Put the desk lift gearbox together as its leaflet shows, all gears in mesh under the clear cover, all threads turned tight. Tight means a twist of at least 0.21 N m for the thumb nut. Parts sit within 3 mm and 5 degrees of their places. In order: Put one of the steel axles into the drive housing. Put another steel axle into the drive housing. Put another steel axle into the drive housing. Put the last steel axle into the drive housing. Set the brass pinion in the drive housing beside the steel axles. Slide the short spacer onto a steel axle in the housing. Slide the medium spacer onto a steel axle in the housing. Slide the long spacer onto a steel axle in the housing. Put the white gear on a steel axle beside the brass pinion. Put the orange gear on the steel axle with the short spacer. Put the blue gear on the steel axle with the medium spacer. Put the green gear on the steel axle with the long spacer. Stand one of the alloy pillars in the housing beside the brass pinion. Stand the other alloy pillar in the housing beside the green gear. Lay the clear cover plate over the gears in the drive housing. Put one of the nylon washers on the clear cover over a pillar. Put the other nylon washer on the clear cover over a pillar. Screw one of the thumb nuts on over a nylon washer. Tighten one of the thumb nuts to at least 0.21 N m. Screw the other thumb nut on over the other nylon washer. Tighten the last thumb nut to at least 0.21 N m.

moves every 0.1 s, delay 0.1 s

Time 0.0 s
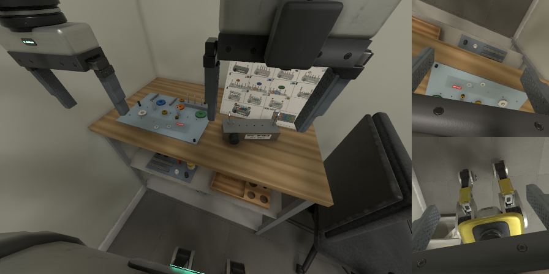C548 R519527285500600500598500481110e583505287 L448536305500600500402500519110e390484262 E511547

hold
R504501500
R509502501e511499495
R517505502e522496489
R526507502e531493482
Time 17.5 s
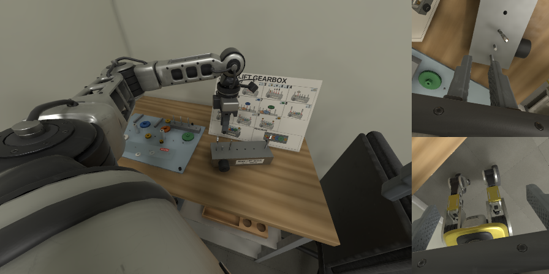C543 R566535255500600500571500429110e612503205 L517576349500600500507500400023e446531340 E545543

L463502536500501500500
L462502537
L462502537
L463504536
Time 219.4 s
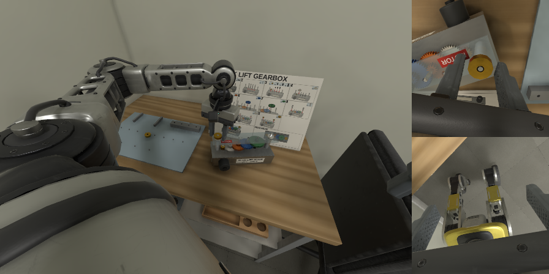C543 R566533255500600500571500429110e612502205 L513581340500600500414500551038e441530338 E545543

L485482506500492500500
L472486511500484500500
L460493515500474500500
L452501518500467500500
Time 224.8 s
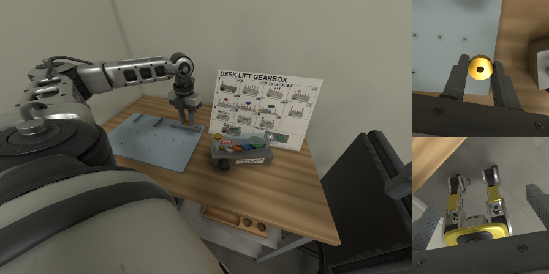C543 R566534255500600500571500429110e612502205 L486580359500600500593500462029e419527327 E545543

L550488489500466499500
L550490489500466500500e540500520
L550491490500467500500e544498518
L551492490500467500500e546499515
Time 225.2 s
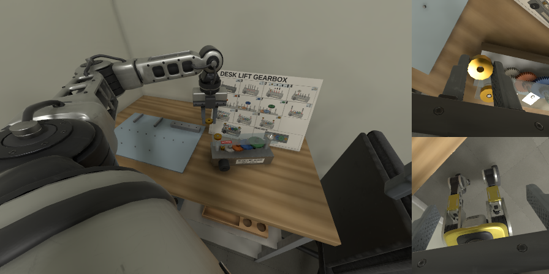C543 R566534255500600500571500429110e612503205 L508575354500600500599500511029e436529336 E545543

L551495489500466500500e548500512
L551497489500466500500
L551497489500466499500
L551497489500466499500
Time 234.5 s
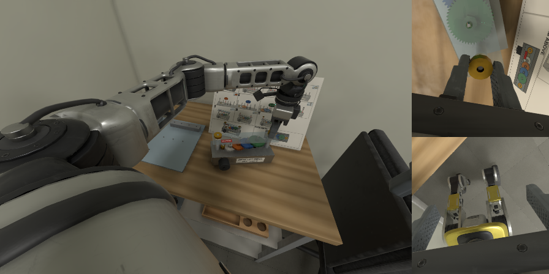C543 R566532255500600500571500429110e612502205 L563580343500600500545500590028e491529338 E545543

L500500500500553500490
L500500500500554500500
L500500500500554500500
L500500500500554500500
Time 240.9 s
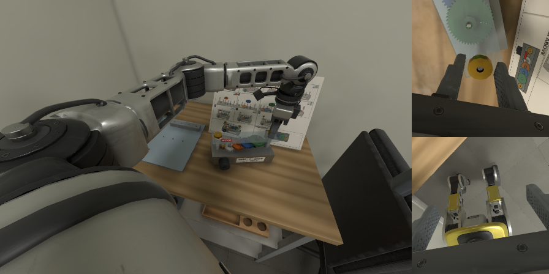C543 R566531255500600500571500429110e612501205 L563580343500600500545500589028e491529338 E545543

hold
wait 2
L500500500500522500500
L500500500500544500500
L500500500500553500500
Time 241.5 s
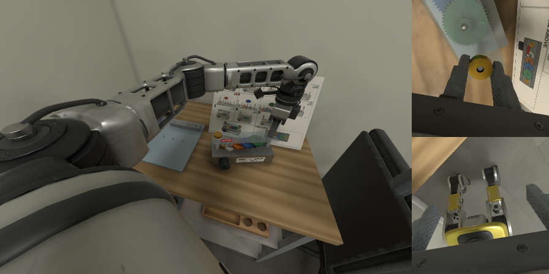C543 R566531255500600500571500429110e612501205 L563580343500600500564500577028e491529338 E545543

L500500500500554500500
L500500500500554500500
L500500500500553500500
L500500500500553500500
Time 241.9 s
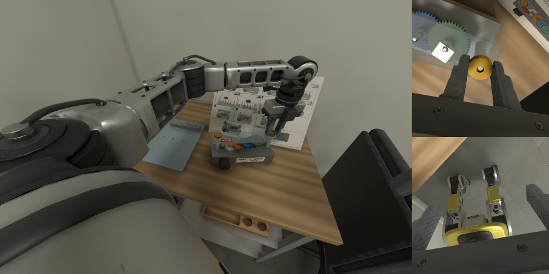C543 R566531255500600500571500429110e612501205 L563580343500600500600500509028e491529337 E545543

L500500500500554500500
L500500500500554500500
L500500500500554500500e500497500
L500500500500554500500
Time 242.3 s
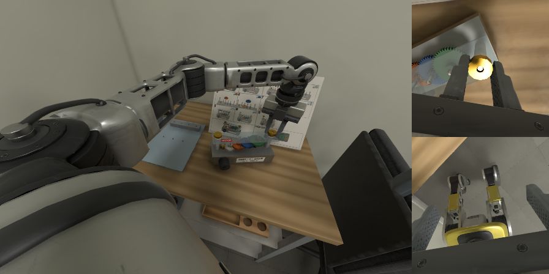C543 R566532255500600500571500429110e612502205 L563580343500600500576500435028e491529337 E545543

L500500500500553500500
L500500500500553500500
L500500500500554500500
L500500500500554500500
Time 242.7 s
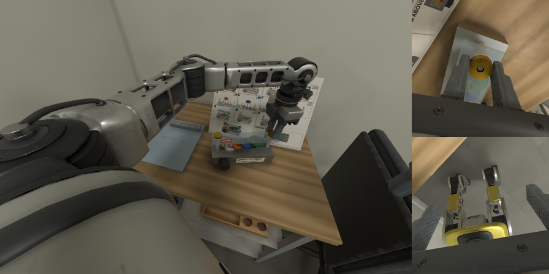C543 R566532255500600500571500429110e612502205 L563580343500600500507500400028e491529337 E545543

L500500500500554500500
L500500500500554500500
L500500500499553500500
L500500500499553500500
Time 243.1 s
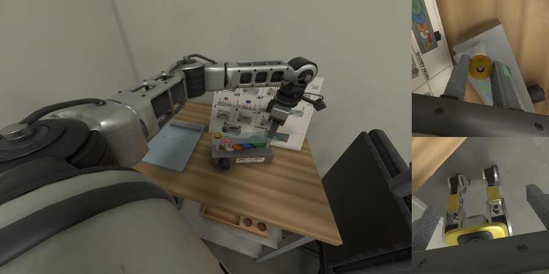C543 R566532255500600500571500429110e612502205 L563580343500600500433500426027e491528337 E545543

L500500500500554500500
L500500500500554500500
L500500500500554500500
L500500500500554500500
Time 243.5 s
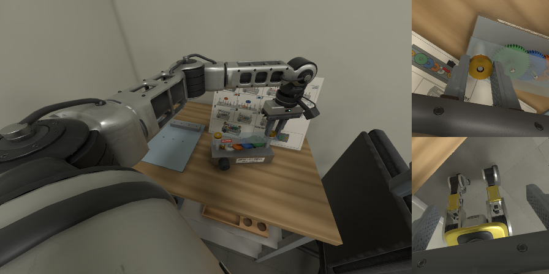C543 R566532255500600500571500429110e612502205 L563580343500600500400500496027e491528338 E545543

L500500500500553500500
L500500500500553500500
L500500500500554500500
L500500500500554500500
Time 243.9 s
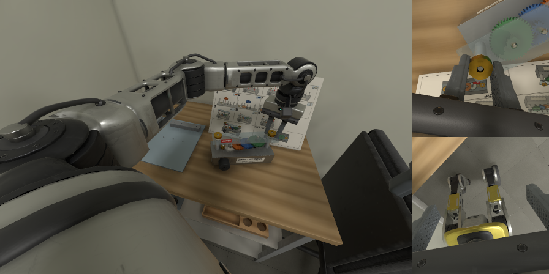C543 R566532255500600500571500429110e612502205 L563580343500600500427500569027e491528338 E545543

L500500500500550500511
L500500500500532500500
hold
hold
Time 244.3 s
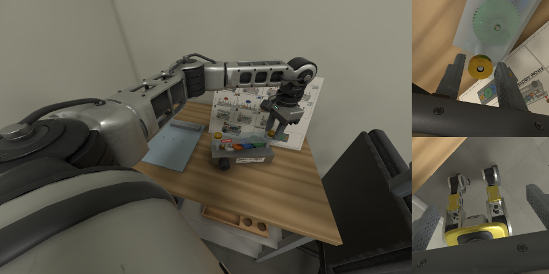C543 R566532255500600500571500429110e612502205 L563580343500600500477500597038e491528338 E545543

L500500500500496500500
L500500500500478500500
L500500500500458500500
L500501500500448500500
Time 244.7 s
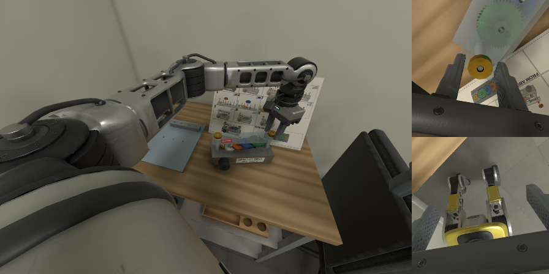C543 R566532255500600500571500429110e612502205 L563580343500600500456500590038e491528338 E545543

L500500500500446500500e501498500
L500500500500446500500
L500500500500447500500
L500501500500447500500
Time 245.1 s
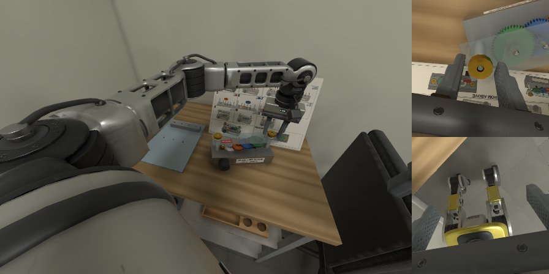C543 R566533255500600500571500429110e612502205 L563581343500600500405500532038e491528338 E545543

L500500500500446500500
L500499500500446500500
L500499500500447500500
L500500500500447500500
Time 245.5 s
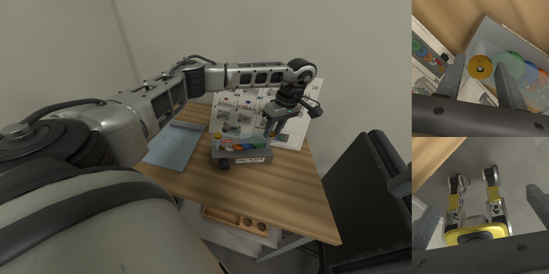C543 R566533255500600500571500429110e612502205 L563581343500600500411500454038e491529338 E545543

L500500500500446500500
L500500500500446500500
L500500500500446500500
Re499500500 L500500500500447500500e499497500
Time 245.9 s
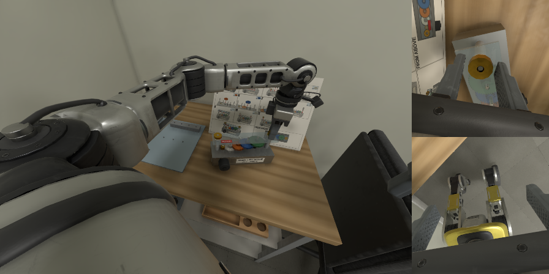C543 R566533255500600500571500429110e612502205 L563581343500600500471500404038e491529337 E545543

L500500500500447500500
L500500500500446500500
L500500500500446500500
L500500500500447500500
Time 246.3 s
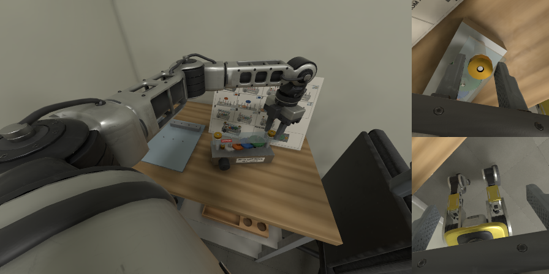C543 R566532255500600500571500429110e612502205 L563580343500600500548500412038e491528338 E545543

L500500500500447500500
L500500500500446500500
L500500500500446501500
L500500500500446501500
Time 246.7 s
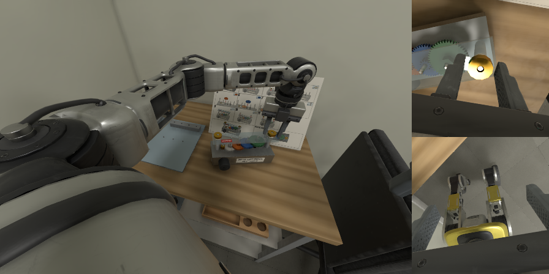C543 R566532255500600500571500429110e612502205 L563580343500600500596500473038e490529338 E545543

L500500500500447500500
L500500500500447500500
L500500500500446500500
L500500500500446500500
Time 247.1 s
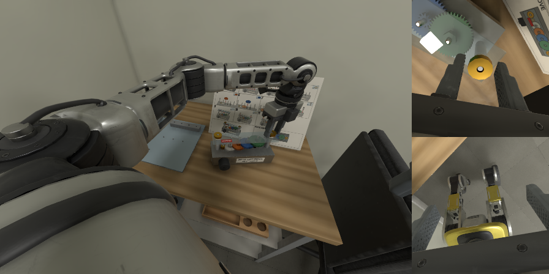C543 R566532255500600500571500429110e612502205 L563580343500600500587500550038e491529338 E545543

L500500500500450500500
L500500500500469500500
L500500500500489500500
hold
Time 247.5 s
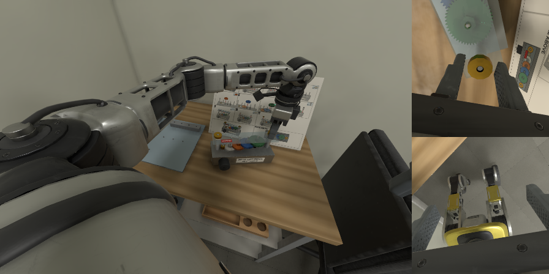C543 R566532255500600500571500429110e612502205 L563580343501600500545500589038e491530338 E545543

L500500500500500500481
hold
hold
hold
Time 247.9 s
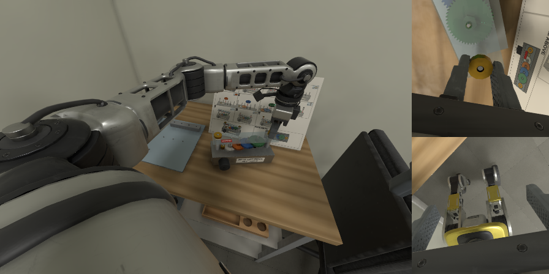C543 R566532255500600500571500429110e612502205 L563580343501600500545500589028e491530338 E545543

hold
hold
L500500500500522501500
L500501500500544501490
L500501500500553500500
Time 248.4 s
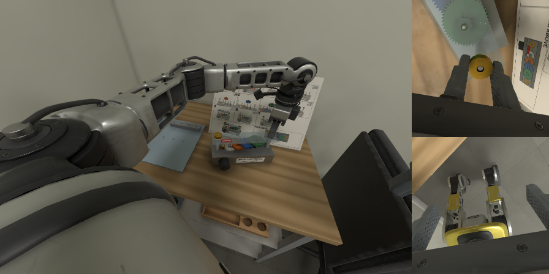C543 R566532255500600500571500429110e612502205 L563580343500600500563500577027e491530338 E545543

L500501500500554500500
L500501500500554500500
L500501500500554500500
L500501500500554500500
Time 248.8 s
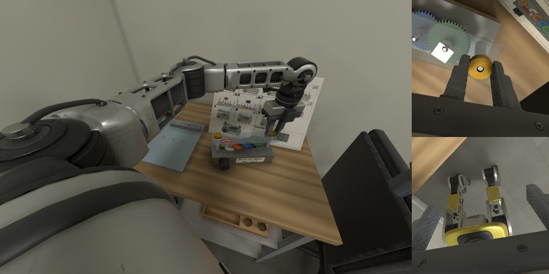C543 R566532255500600500571500429110e612502205 L563580343500600500600500509027e491529338 E545543

L500501500500553500500
L500501500500553500500
L500501500500554500500
L500501500500554500500
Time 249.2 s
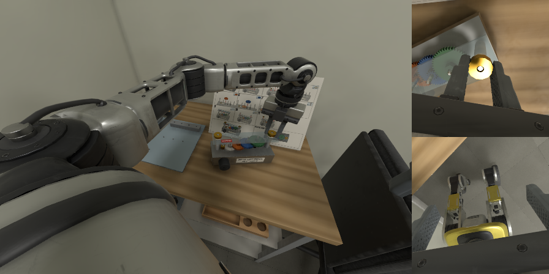C543 R566532255500600500571500429110e612502205 L563580343500600500576500435027e491529338 E545543

L500501500500554500500
L500501500500554500500
L500501500500553500500
L500501500500553500500
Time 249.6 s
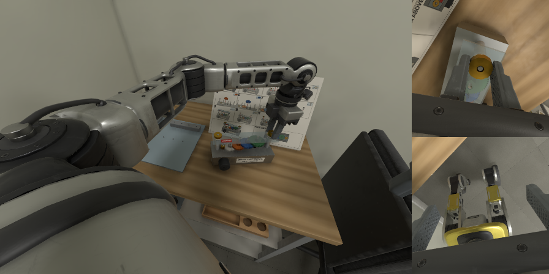C543 R566532255500600500571500429110e612502205 L563580343500600500506500400027e491529338 E545543

L500501500500554500500
L500501500500554500500
L500501500500554500500
L500501500500554500500
